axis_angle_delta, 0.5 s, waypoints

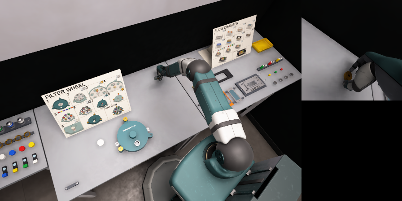R 665 -296 868, 0 0 -100, 89 -46 0, 19, tips 15 24 124, 16 71 125, 6 44 75. Base. Camera 178 338 1943, 31 -37 -88, -65 -75 9

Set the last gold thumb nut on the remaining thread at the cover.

position: 0.0 0.0 -0.2; rotation: -0.67 -0.71 -0.20 0.1; gripper: 1.1; thumb: 0.0 0.6 0.0; index: 0.0 -0.4 0.0; middle: 0.0 0.0 0.0
base: 0.0 0.0 0.0
